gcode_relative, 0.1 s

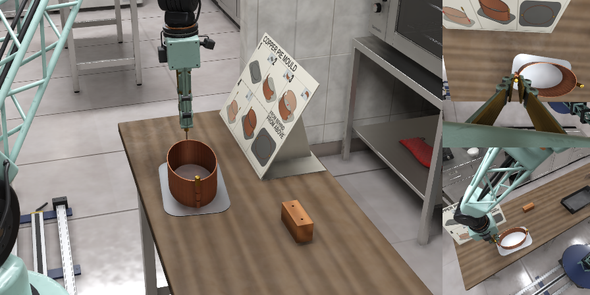R 693 -567 144, -2 -2 -100, -98 22 2, 12. Base. Camera -766 -81 908, 81 -33 -49, -38 -93 0

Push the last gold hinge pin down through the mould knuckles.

G91 G1 X0.4 Y-0.8 Z-8.9 A0.0 B0.0 C0.0 S0.1
